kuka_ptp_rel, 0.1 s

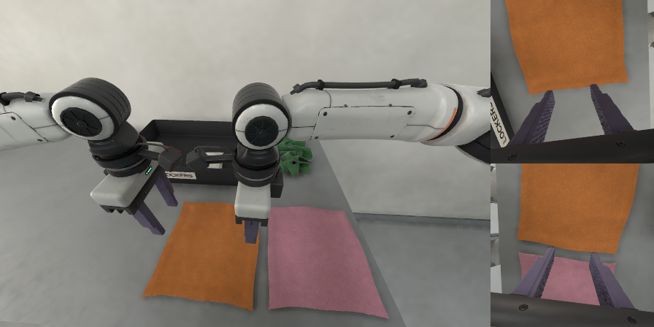R joints 100 13 -88 110 101 -90 8, 331 11 125, 0 0 -100, 100 0 0, 58. L joints 96 58 -84 132 100 -96 -16, 330 214 126, 1 0 -100, -100 1 -1, 60. Torso joints 300. Base. Head 6 43. Camera 152 8 474, 73 7 -68, 10 -100 0

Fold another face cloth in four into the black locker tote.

R: PTP_REL {A1 -1.08, A2 -0.10, A3 -1.00, A4 0.59, A5 -1.44, A6 0.86, A7 0.57}
L: PTP_REL {A1 -1.46, A2 0.25, A3 -0.89, A4 0.63, A5 -1.98, A6 1.09, A7 0.18}
